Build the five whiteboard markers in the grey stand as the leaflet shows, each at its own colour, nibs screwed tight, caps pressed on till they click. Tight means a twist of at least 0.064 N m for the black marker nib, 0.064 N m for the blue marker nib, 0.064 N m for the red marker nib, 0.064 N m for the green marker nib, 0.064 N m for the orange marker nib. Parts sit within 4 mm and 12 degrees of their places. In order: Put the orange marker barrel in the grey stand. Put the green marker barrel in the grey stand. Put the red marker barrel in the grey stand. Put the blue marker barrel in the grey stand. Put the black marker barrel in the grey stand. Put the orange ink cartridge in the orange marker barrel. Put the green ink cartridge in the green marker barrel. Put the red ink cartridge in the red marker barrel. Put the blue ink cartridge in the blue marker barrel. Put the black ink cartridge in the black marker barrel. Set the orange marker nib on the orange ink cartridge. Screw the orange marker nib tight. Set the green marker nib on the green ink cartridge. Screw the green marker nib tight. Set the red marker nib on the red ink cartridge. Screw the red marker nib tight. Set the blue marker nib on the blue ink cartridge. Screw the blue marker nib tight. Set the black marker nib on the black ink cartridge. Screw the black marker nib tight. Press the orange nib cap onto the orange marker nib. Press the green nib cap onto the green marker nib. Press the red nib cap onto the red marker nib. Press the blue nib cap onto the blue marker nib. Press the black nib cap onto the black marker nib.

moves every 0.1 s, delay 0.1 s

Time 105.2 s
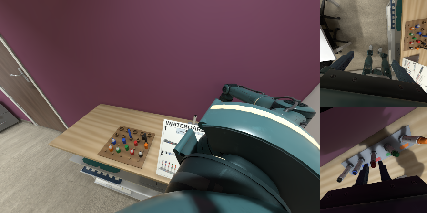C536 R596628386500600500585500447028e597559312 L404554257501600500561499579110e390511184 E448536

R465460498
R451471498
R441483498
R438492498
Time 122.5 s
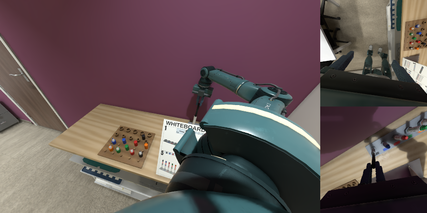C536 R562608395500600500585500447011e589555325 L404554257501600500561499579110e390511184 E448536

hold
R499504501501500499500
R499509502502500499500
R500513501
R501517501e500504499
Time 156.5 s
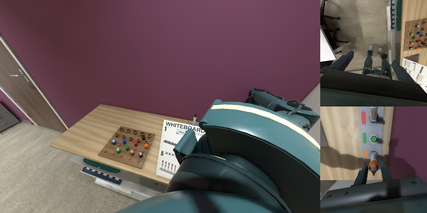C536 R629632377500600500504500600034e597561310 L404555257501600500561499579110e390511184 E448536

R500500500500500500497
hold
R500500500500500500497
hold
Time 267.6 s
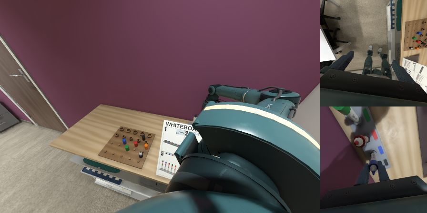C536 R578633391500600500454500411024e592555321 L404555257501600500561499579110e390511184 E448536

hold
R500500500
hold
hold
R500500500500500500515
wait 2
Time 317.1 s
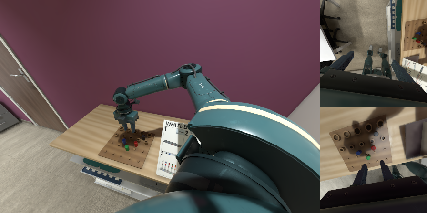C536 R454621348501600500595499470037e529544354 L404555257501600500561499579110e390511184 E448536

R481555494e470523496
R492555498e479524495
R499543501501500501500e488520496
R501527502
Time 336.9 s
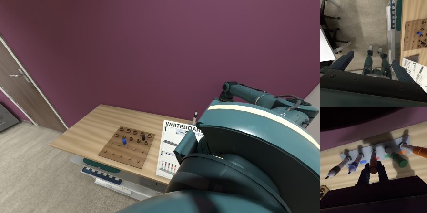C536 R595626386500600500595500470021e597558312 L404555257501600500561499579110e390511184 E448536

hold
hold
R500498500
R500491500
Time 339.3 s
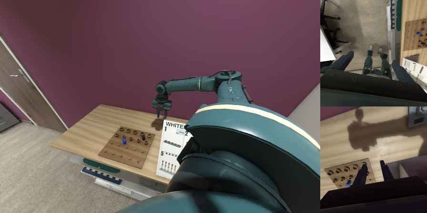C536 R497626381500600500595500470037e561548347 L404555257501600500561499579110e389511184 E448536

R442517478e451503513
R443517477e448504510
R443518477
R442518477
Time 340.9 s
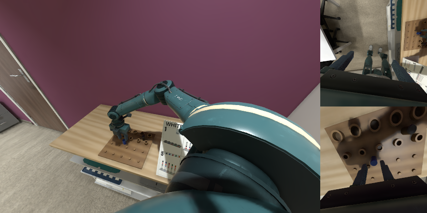C536 R439650357500600500595500470037e505559349 L405556257501600500561499579110e390511184 E448536

R501515500
R500519500
R500518499
R500512500
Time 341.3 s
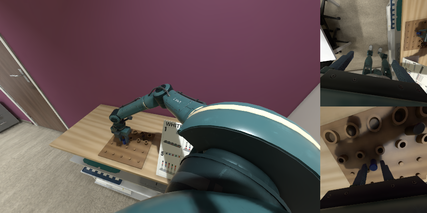C536 R439657358500600500595500470037e504563348 L404556257501600500561499579110e389511184 E448536

R500506500
hold
R500500500
R500500500500500500478
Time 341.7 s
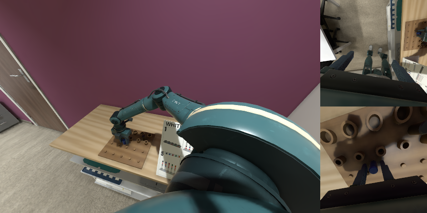C536 R439659358500600500595500470037e503565347 L404556257501600500561499579110e389511184 E448536

hold
hold
hold
hold
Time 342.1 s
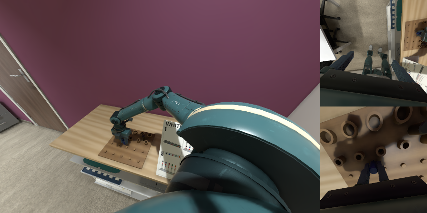C536 R439659358500600500595500470022e503565347 L404556257501600500561499579110e389511184 E448536

hold
R500500500500500500493
R500500500500500500504
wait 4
R500491500500500500490
R503480501
R513467505
R526461511e531474514
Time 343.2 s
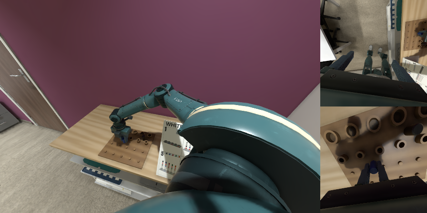C536 R440654358500600500595500470021e505563348 L405556257501600500561499579110e390511184 E448536

R541465517e544474513
R552473521e553480509
R557480523
R558485524
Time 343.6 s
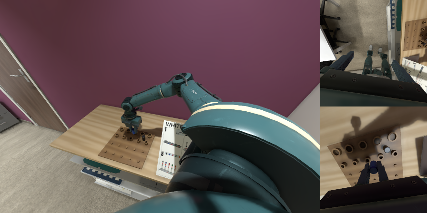C536 R459640366499600500595501470021e523553353 L405556257501600500561499579110e389512184 E448536

R559487524
R559486524
R559486523
R559486522
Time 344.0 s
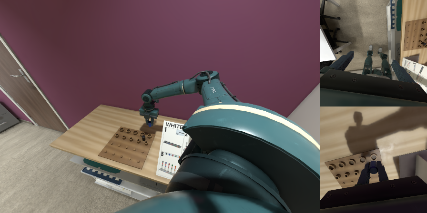C536 R484634376499600500595501470021e547550352 L404556257501600500561499579110e389512184 E448536

R560486520
R561486518
R561486516e540502478
R561486514e536504476
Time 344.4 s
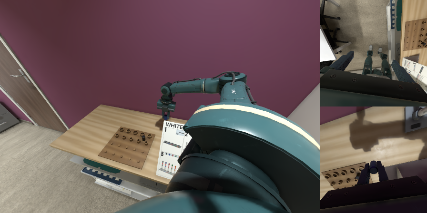C536 R510628385499600500595501470021e567549344 L404556257501600500561499579110e389512184 E448536

R562486512e533505475
R562486509e530506473
R563486506
R563486504
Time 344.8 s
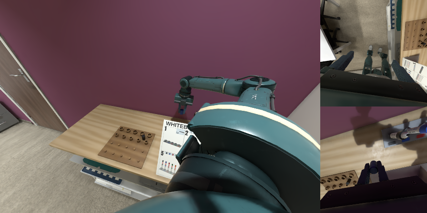C536 R537620390499600500595501470021e582550333 L404555257501600500561499579110e390511184 E448536

R563487502
R563488501e518506476
R561490500
R555495500
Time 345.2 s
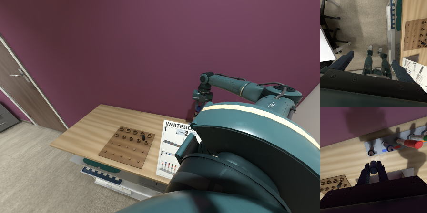C536 R565615391499600500595501470021e592553322 L405556257501600500561499579110e390512184 E448536

R538504501
R518510501
R505509501
hold
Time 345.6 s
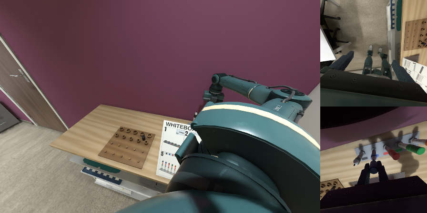C536 R579617391500600500595500470021e594553318 L404556257501600500561499579110e389512184 E448536

hold
hold
R500500500
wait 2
R500506500
R499512500
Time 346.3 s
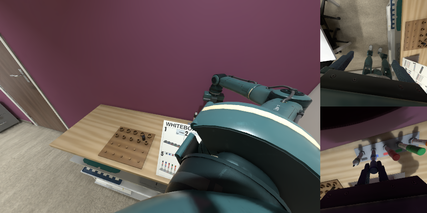C536 R579617391500600500595500470021e594553318 L404556257501600500561499579110e389512184 E448536

R499516501
R500518501
R501516500
R500513500
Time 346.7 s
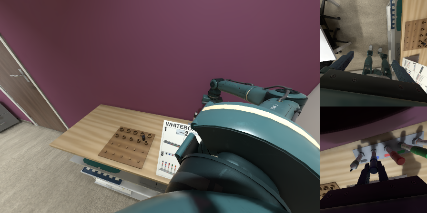C536 R579624391500600500595500470021e594553319 L404556257501600500561499579110e389511184 E448536

R500511500
R500509500
R500508500
hold
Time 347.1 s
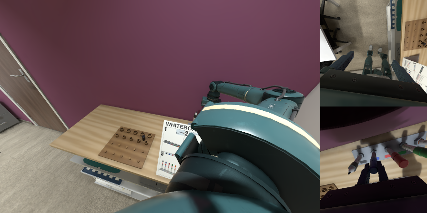C536 R579627392500600500595500470021e593554321 L405556257501600501561499579110e390512184 E448536

R501506500
R501504500
R501502500
R501500500
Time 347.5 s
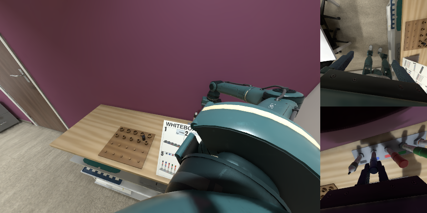C536 R579627391500600500595500470021e593554320 L405556257501600500561499579110e390512184 E448536

R500499500
hold
hold
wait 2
R500500500500500500515
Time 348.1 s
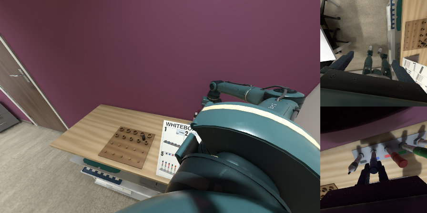C536 R579627391500600500595500470021e593553320 L404556257501600500561499579110e389511184 E448536

hold
hold
hold
R500495500
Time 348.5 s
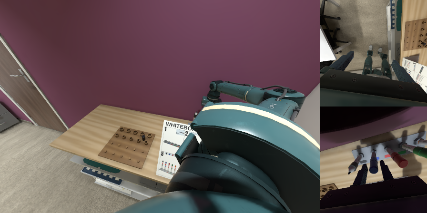C536 R579627391500600500595500470036e593553320 L404556257501600500561499579110e389511184 E448536

R500487500e502503497
R499474499
R496458499
R484453499
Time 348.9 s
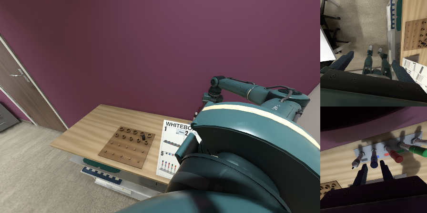C536 R578618391500600500595500470036e594553318 L404555257501600500561499579110e390511184 E448536

R465461500
R450480500500499500500
R443501499
R441516499
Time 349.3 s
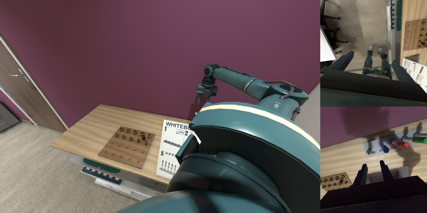C536 R562605391500600501596500471036e593551320 L404555257501600500561499579110e390511184 E448536

R441522499
R441524498
R441524495
R442524493500499500500
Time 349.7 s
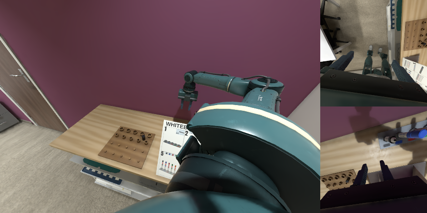C536 R536614390500600500596500471036e585549330 L404555257501600500561499579110e390511184 E448536

R443523490
R443523487
R444524484
R445524481500499501500e464501521
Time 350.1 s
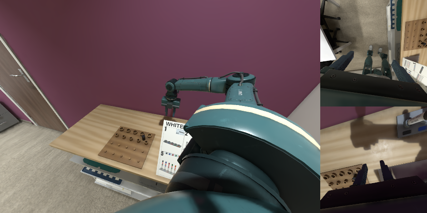C536 R511625385501600500596499472036e572549341 L404555257501600500561499579110e390511184 E448536

R446523478e463500519
R447523476
R448524475
R450525475500499500500
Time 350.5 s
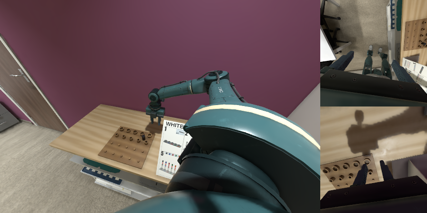C536 R488635375500600500596500472036e555549349 L404555257501600500561499579110e390511184 E448536

R454526476
R465525481
R481522490
R493515497e487503501
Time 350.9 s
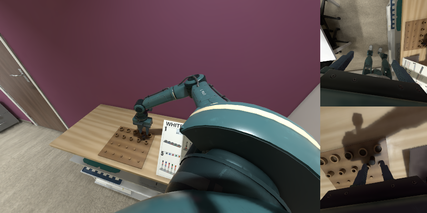C536 R471646365500600500596500473036e537554353 L405555257501600500561499579110e390511184 E448536

Re496500500
R500500501
hold
R500501500
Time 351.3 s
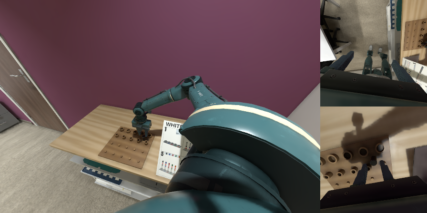C536 R470650365500600500596500473036e533556353 L405556257501600500561499579110e389511184 E448536

hold
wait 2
R500504501
R500509502
R500516501
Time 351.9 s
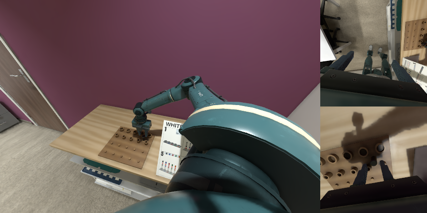C536 R470650365500600500596500473036e533556353 L404556257501600500561499579110e389512184 E448536

R500520501
R501518500
R500512500
R500506500
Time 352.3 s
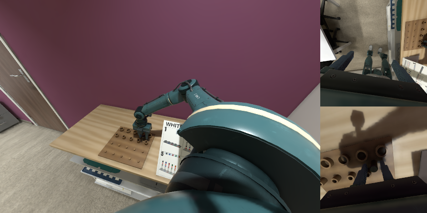C536 R470658366500600500596500473036e531560353 L404556257501600500561499579110e390511184 E448536

hold
hold
R500500500500500500479
hold
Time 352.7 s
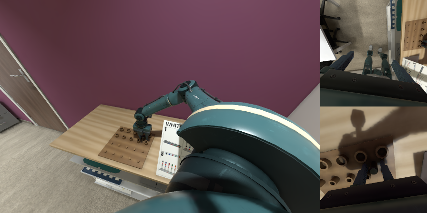C536 R470659366500600500596500473036e530561353 L404556257501600500561499579110e389512184 E448536

hold
hold
hold
hold
R500500500500500500493
R500500500500500500504
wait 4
R500491500500500500490
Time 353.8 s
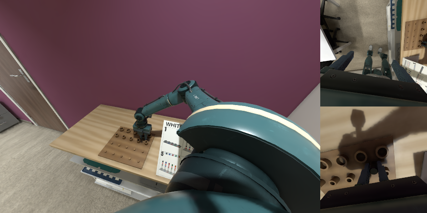C536 R470659366500600500596500473021e530561353 L404556257501600500561499579110e389512184 E448536

R501479500
R506462504e517481502
R513449510e525476501
R526442520e538477497
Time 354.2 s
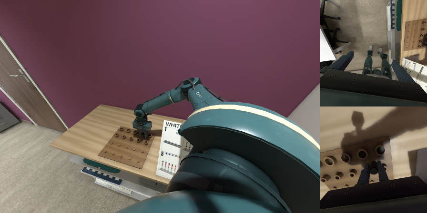C536 R470653366500600500596500473021e534556353 L404556257501600500561499579110e390512184 E448536

R539442528e545481493
R550444530e550486488
R555446526e550491482
R559451522
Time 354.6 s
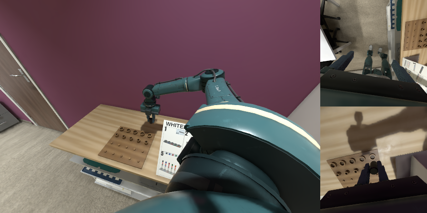C536 R483628376500600501596501473021e553548350 L404555257501600500561499579110e390511184 E448536

R561458518
R561469516
R562480515
R562493514
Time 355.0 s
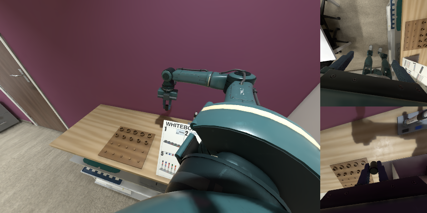C536 R512607386500600501596501473021e572547341 L404555257501600500561499579110e389511184 E448536

R562503512e525510477
R562511512
R561516512500500500500
R560518511
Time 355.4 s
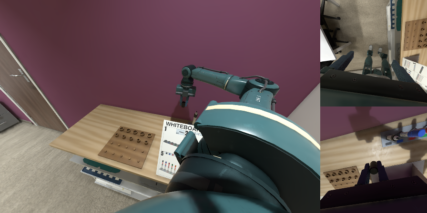C536 R538607391500600500596500473021e584551331 L404555257501600500561499579110e390511184 E448536

R555518510
R537517507
R518515504
R506509502
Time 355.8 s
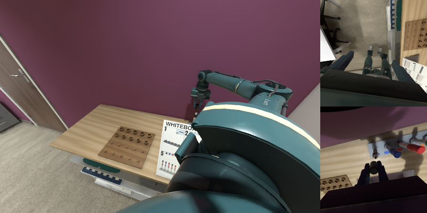C536 R561614395499600500596500473021e588552326 L404555257501600500561499579110e389511184 E448536

hold
hold
R500500500
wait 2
R499506500
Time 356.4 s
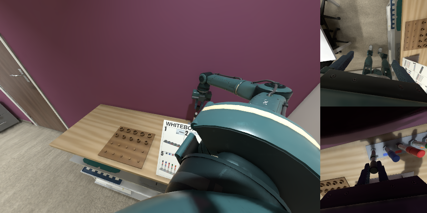C536 R562617396500600500596500473021e588552326 L404555257501600500561499579110e390511184 E448536

R499512501
R499515501
R500516500e498503502
R500515500e498504502
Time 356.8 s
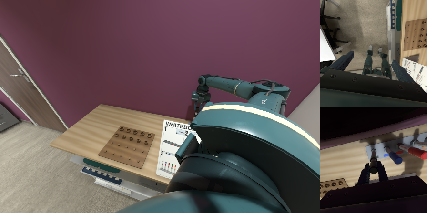C536 R562621396500600500596500473021e588552327 L404555257501600500561499579110e390511184 E448536

R500512501
R500510500
R500509500
R501509500
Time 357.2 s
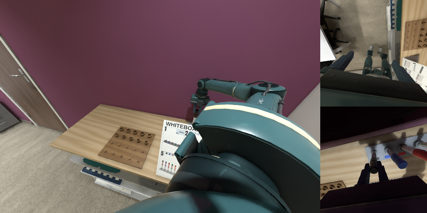C536 R562626396500600500596500473021e587552328 L405555257501600500561499579110e390511184 E448536

hold
R501507500
R501504500
R501502499
